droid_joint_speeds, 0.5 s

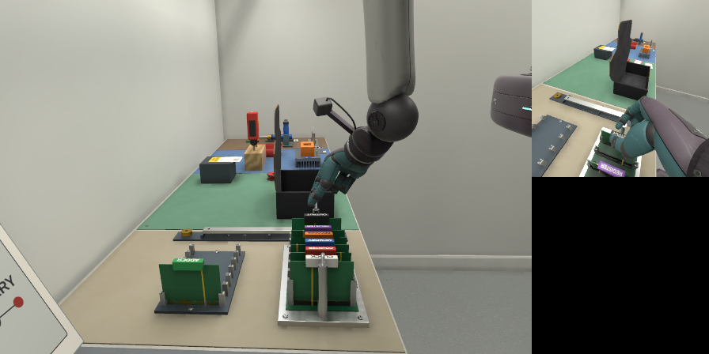R joints -8 58 -2 128 52 -47 52, 448 -74 134, 50 6 -87, 9 -100 -1, 6, tips 18 32 124, 17 60 125, 7 45 63, -10 43 56, -22 42 51. Torso joints 906. Base. Camera 410 644 385, 18 -95 -27, -98 -17 -3

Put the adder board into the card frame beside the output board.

[-0.28, 0.03, 0.09, -0.55, 0.88, 0.08, -0.77, 0.93, -0.007, -0.002, 0.002, -0.001, 0.003, 0.000, 0.000, -0.004, 0.012, 0.000, -0.004, 0.015, -0.001, -0.003, 0.010, 0.000, 0.000, 0.000, 0.000]
